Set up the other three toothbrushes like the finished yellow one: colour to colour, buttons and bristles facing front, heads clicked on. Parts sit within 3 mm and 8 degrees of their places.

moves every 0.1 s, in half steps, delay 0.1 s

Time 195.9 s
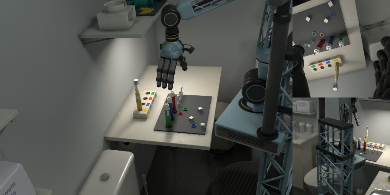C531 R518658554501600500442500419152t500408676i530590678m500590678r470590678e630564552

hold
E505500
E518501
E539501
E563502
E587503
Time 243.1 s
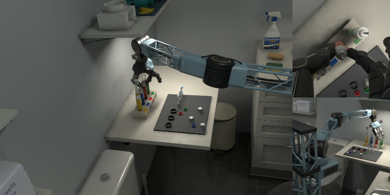C531 R474703623491596525587495549020t500477676i530594677m500521678r470594676e561643523

R500510500
R500510500
R500508500
R500498500
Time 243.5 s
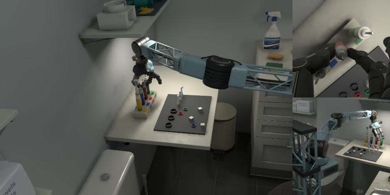C531 R474705623491596525587495549020t500477676i530594677m500521678r470594676e561643523

hold
hold
hold
hold
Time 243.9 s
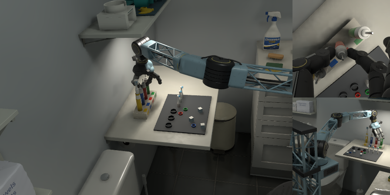C531 R474705623491596525587495549020t500477676i530594677m500521678r470594676e561643523

hold
R500500500t500509497m500487496
Rt500503499m500495499
Rt500499500m500501500
hold
Rt500499500
Rt500499500m500500499
Rt500497500m500503500
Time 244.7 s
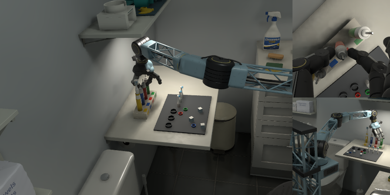C531 R474705623491596525587495549024t500475676i530594677m500523678r470594676e561643523

Rt500495500m500504500
hold
Rt500498500i500514493r500514493
Ri500519489r500517491
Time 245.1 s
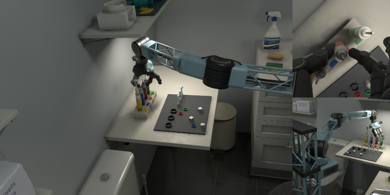C531 R474705623491596525587495549032t500471676i530595676m500526678r470595676e561643523

Ri500523486r500517490
Ri500518487r500516489
Ri500512491r500514489
Ri500506495r500511491
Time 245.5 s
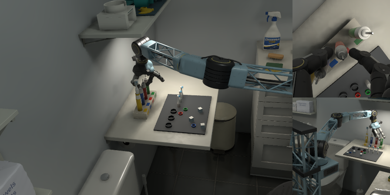C531 R474705623491596525587495549032t500471676i530620661m500527678r470615664e561643523

R502496499i500505496
R502476493i500503497r500503497
R503454485r500502499
R505438481
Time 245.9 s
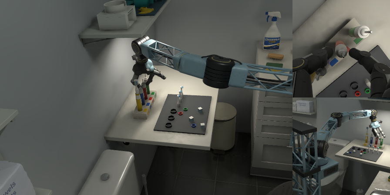C531 R474702622491596525587495549032t500471676i530624658m500527678r470624657e561642523

R510442480
R525462483e504476469
R545486480499500498500e503482446
R566508464499502498500e502482419
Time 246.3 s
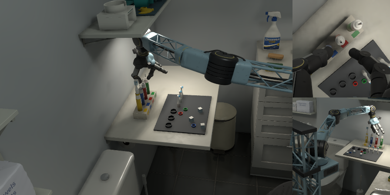C531 R478692618491596525587495549032t500471676i530625657m500527678r470625657e562636518

R578518451499502498500e509480399
R580526440e511488394
R571528439
R554524449499502496500
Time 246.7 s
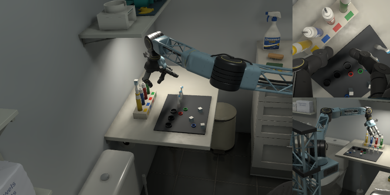C531 R494696608491597524587496549032t500471676i530625657m500527678r470625657e564632498

R540516466
R520510484
hold
hold
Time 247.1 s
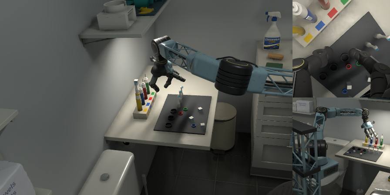C531 R501699602492597524587495548032t500471676i530625657m500527678r470625657e567630487

hold
Rm500501500
Rt500492503m500508502
Rt500473507m500527506
Rt500453505m500549504
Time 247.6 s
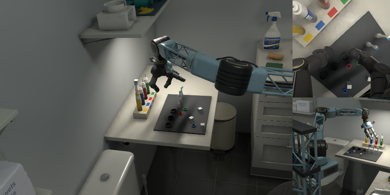C531 R501699602493597524587494548035t500470676i530625657m500528679r470625657e567630487

Rt500447499m500554498
Rm500540494
Rt500475493
Rt500486495
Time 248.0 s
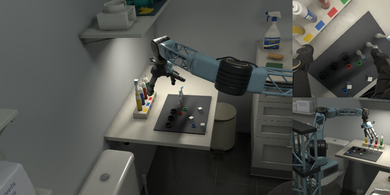C531 R501699602493597524587494548139t500420681i530625657m500583681r470625657e567630487

Rt500493497
R502500499t500497499m500500499
R506502495t500503500m500496500
R510506490t500507500m500492500
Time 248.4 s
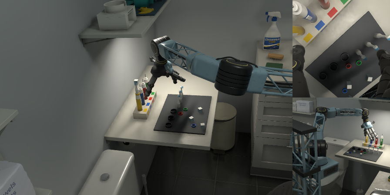C531 R501699602493597524587494548152t500409676i530625657m500590678r470625657e567630487

R514510482t500510500m500490500
R519514475t500510499m500489500e506502469
R524516469t500509499m500489499e509504460
R528518465t500507499m500489499e511504456
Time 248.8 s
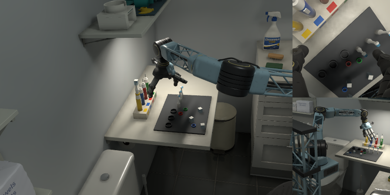C531 R503701598493597524587495548137t500418677i530625657m500579679r470625657e568630483

R530520461t500506500m500489500e512502454
R532520460t500506500m500490500e515500455
R533520458t500507500m500489500e515500455
R533520458t500508500m500489500e515504455
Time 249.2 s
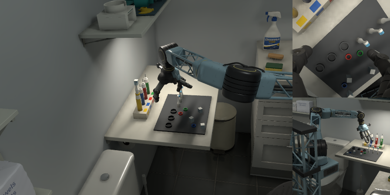C531 R509705591492597524587495548116t500426676i530625657m500566678r470625657e570630473

R532522460499502498500t500508499m500488500
R532524460t500509499m500488500
R532522460t500509500m500488496
R532520457t500509500m500488491e519502457
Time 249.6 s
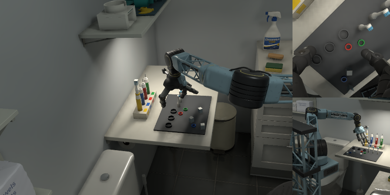C531 R516710582493597524588495548094t500435676i530625657m500552678r470625657e574630464

R533522458499500498500t500509500m500488486e519506457
R533522458t500510500m500489486e519506460
R532522460t500509500m500490490
R532522460t500510496m500491495
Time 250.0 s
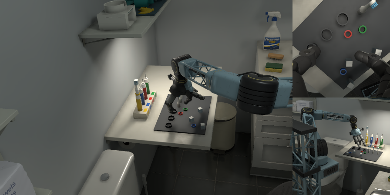C531 R523715573493597523588495548068t500444676i530625657m500536665r470625657e578630455

R532522460499502498500t500511491m500498499
R532522457t500512486m500497500e523506461
R530520461t500511485e521510463
R529520462t500510489e521508465
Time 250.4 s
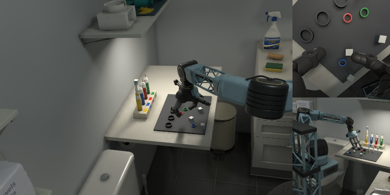C531 R530719565494597523588495547048t500458669i530625657m500529660r470625657e583630447

R525516467t500508494e520502471
R522514473t500499503m500497499e517502476
R520512477499500498500i500496504m500494498r500497502e514502482
R515510480t500496501i500501500m500500499r500499500
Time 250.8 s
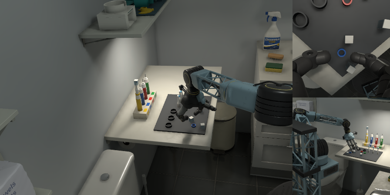C531 R535723557494597523588495547037t500468658i530625657m500528660r470625657e588631440

R513508484t500502498m500502501r500501499
R509506488t500503497m500503501
R505504493
Rt500503499
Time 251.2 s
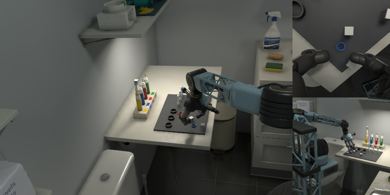C531 R538725554494597523588494547038t500466659i530624657m500527660r470625657e590632437

Rt500504499
hold
R501500502
R499510506t500501500
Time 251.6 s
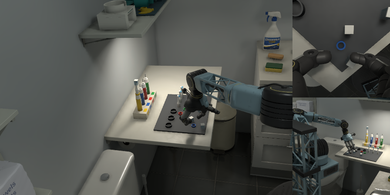C531 R538725554494597523588494547034t500470658i530624657m500527660r470625657e590632437

R497524510
R494536512e483522511
R496540511e483526508
R498536507
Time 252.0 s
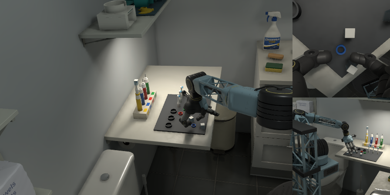C531 R537730556495597523588494547034t500470658i530624657m500527660r470625657e588634438

R500528503
R501516502
hold
hold
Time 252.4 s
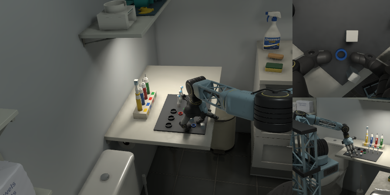C531 R537735556494597523588494547034t500470658i530624657m500527660r470625657e586637439

Rt500501500m500499500
Rt500505500m500495500
Rt500508500m500492500
Rt500511500m500489500
Rt500500499i500500499m500499499r500499501
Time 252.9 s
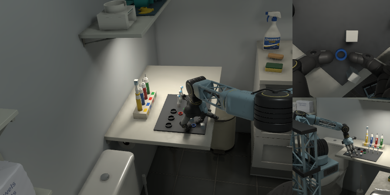C531 R537735556494597523588494547024t500475658i530624657m500522660r470625657e586637439

Rt500501499i500498502m500497498r500496504
Rt500497499i500501499m500499499r500499501
Rt500500499i500501499m500495499r500498502
Rt500502499i500496503m500494499r500494505
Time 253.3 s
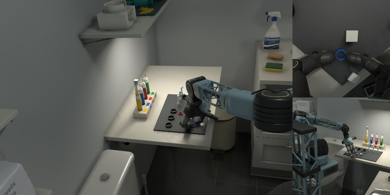C531 R537735556494597523588494547019t500476657i530622660m500518659r470623659e586637439

Rt500503501i500503497m500500502r500502498
Rt500500501m500502502
Rt500502500i500506495m500498499r500503497
Rt500502499i500500499m500495497r500495504
